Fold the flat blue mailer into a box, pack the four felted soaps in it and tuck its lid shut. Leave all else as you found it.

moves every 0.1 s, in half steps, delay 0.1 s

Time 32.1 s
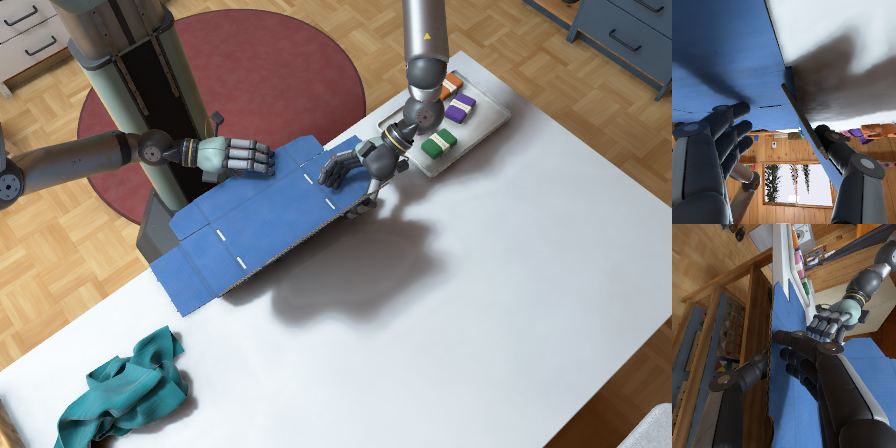C561 R454750427596526499525407473000t500485644i523498643m500502645r477507647e350687383 L494743401432562460542488410074t500546646i523455646m500454647r477454647e526635486

L484502541486518491500t500506499i500489500m500496500r500496500e495518496
L483502545488522490500t500506499i500482500m500495500r500495500e495508491
L485502545496526486500t500510499i500475499m500491500r500491500e495500475
L487504544506528484500t500499500i500483500m500501500r500501500e492494460
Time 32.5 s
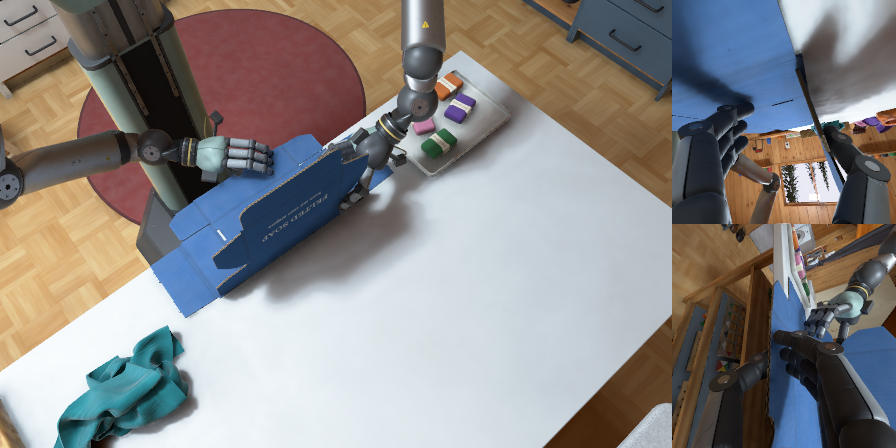C561 R453750427596526500525407473000t500485644i523498643m500502645r477507647e349687383 L491742408432563463527475407094t500559644i523456647m500447647r477447647e528633491

L489506541511528483500t500497500i500480498m500501499r500501499e488488448
L492506538514528483500i500481497m500501500r500501500e485490440
L494504535515526482500t500498501i500479496m500495500r500495500e484494435
L494504532520522483500t500495501i500487497m500498500r500498500e480496431
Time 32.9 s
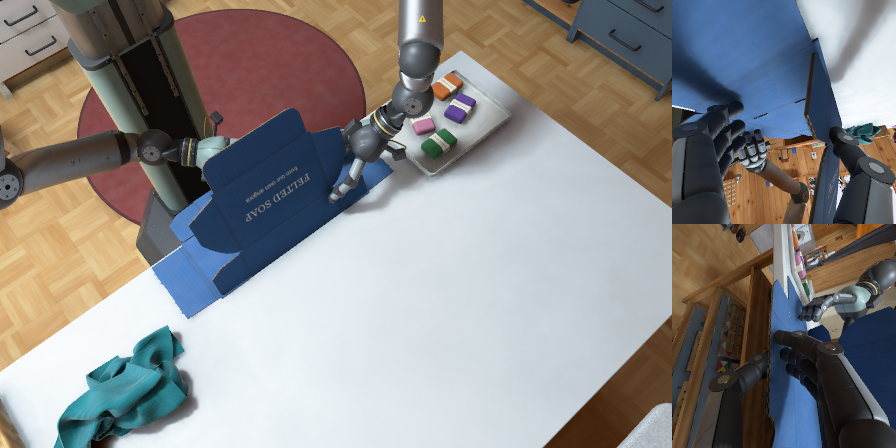C561 R453750427596526500525407473000t500486644i523498643m500502645r477507647e349687383 L489742415435574482505481402099t500562644i523439646m500446647r477446647e527628486

L493506530524520484500t500497501i500499500m500496500r500496500e473500423
L491508529527518483500t500500501i500505502m500494500r500494500e469506416
L488514527529514485500t500505501i500503502m500491500r500491500e463514411
L481522529532512487500t500504502m500492500r500492500e454524409
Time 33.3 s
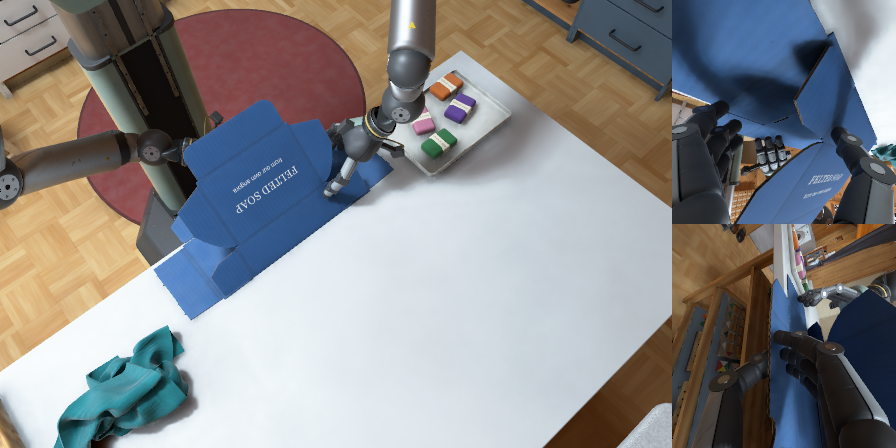C561 R453750427596526500525407473000t500486644i523498643m500502645r477507647e350687383 L489742419443582503491497400110t500568643i523434646m500440647r477440647e525626477

L482524527525508492500i500499501e459530418
Lt500494504
Rt500512495i500498499m500493497 Lt500488506
Lt500485507
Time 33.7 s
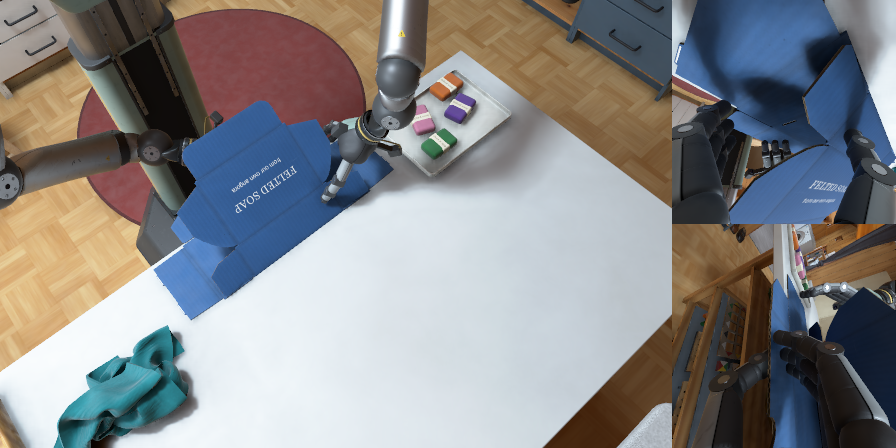C561 R453750427596526500525407473000t500486644i523498643m500502645r477507647e350687383 L488743421447585509490504401126t500579641i523433647m500433647r477433647e524627475

Lt500483507
Lt500482507
Lt500480507
Lt500479507
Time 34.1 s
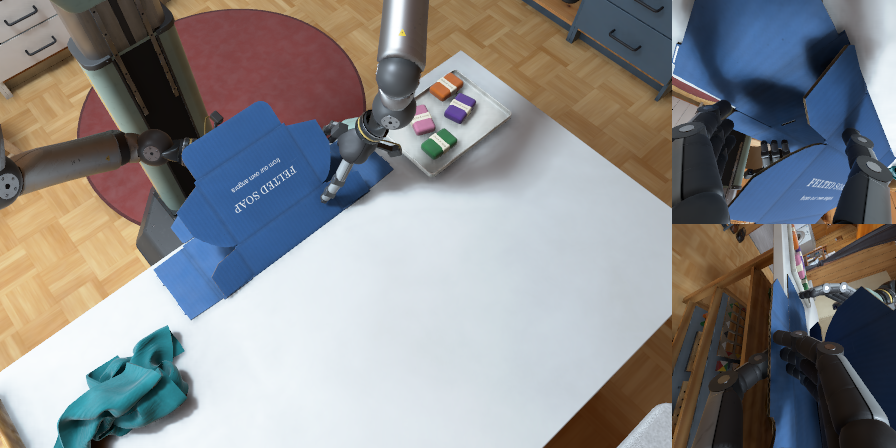C561 R453750427596526500525407473000t500486644i523498643m500502645r477508647e349687383 L488743420447585509490504401126t500577642i523433647m500433647r477433647e524627475

Lt500478507
Lt500477506
Lt500476506
Lt500476506
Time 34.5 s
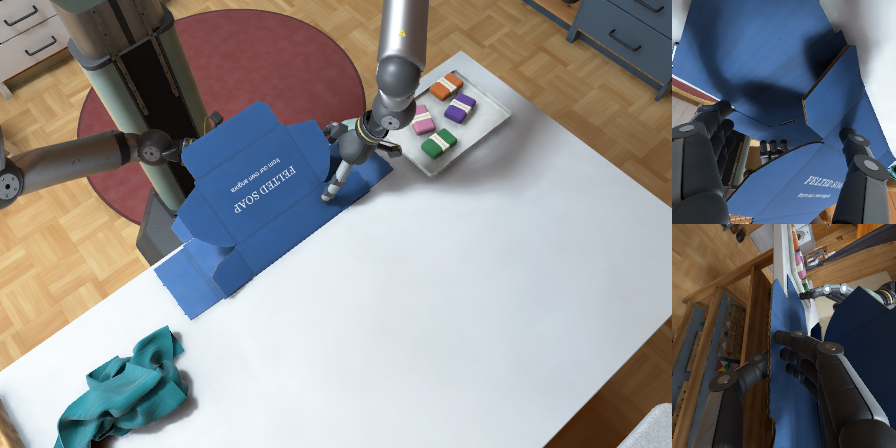C561 R453750427596526500525407473000t500486644i523498642m500502645r477508647e349687383 L488743420447585508490504401124t500575644i523433647m500433647r477433647e524627475

Lt500476505
Lt500475505
Lt500475505
Lt500476504
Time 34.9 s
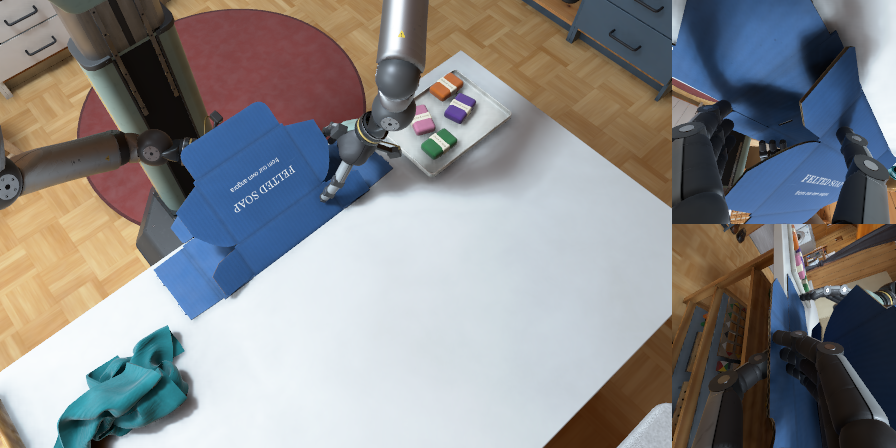C561 R453750428596527500526407473000t500485644i523497642m500502645r477507647e349687383 L488743420447585509490504401120t500571645i523433647m500433647r477433647e524627474

hold
Lt500476504
hold
L490520531
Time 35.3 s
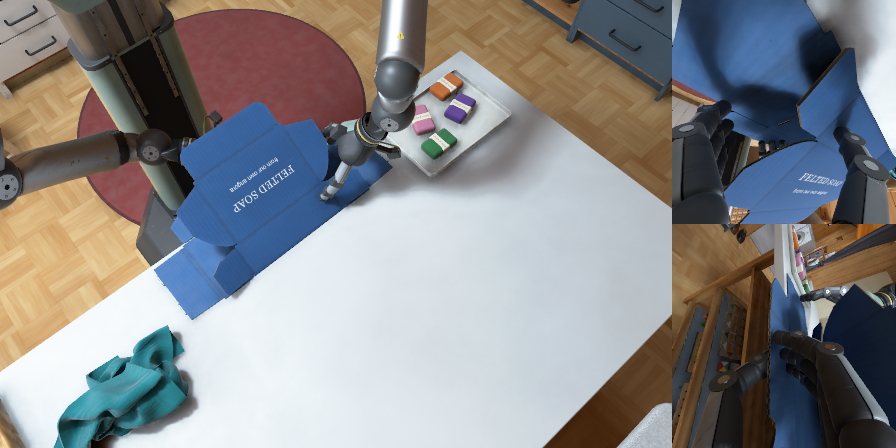C561 R453750428596527500526407473000t500485644i523497642m500502645r477507647e349687383 L488743419447585509489504401117t500568645i523433647m500433647r477433647e524627474

hold
hold
L495512525500502506500
L501504517487498512500t500486503i500501500m500501500r500501500
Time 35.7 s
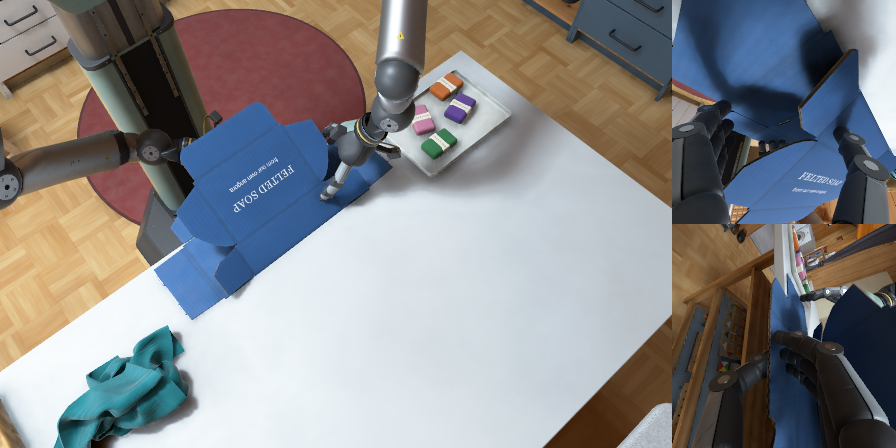C561 R453750428596527500526407473000t500485644i523497642m500502645r477507647e349687383 L488743419448585509489504401117t500568645i523433647m500433647r477433647e524627474

L505502507481492516500t500496501
L504502495480488517500t500498500i500504501m500503501r500503501
L503502487480484517500t500491501i500508502m500507502r500507502
L503504484482480519500t500496500i500504501m500504501r500504501
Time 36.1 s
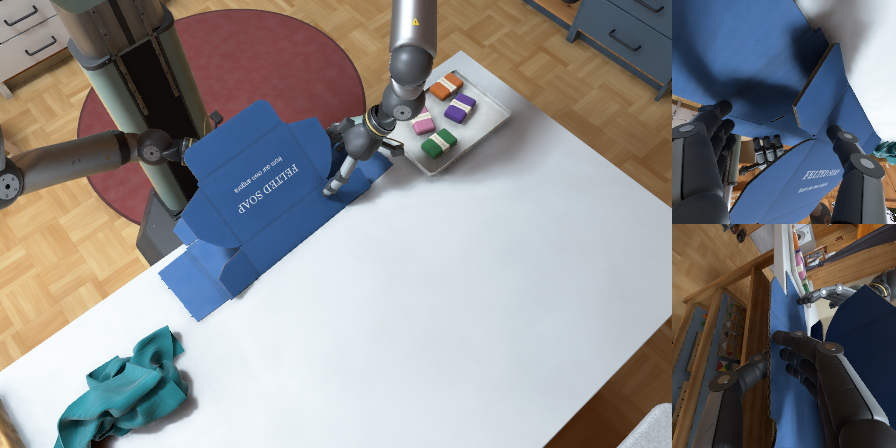C561 R453750428596527500526407473000t500485644i523497642m500502645r477508647e350687382 L489742418439579493497488401109t500561647i523434647m500434647r477434647e527630485

L501506483483476520500t500501500i500501500m500501500r500501500
L503508481486474517500t500503499m500499499r500499499
L505510475489472517500t500502499i500505501m500500499r500500499
L511510475493472518500
